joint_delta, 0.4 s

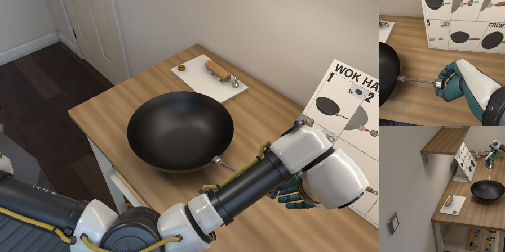R joints 41 66 63 76 -100 20, 420 -603 137, -17 61 -77, 81 -37 -46, 26, tips 15 26 124, 21 66 126, 4 68 125, -12 61 122, -28 63 109. Torso joints 314. Base. Camera 34 -682 732, 53 42 -74, 59 -80 -3

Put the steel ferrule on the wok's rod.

R372538630588583600485t501518495i500488497m501493498r500500500l500500500 B500500500
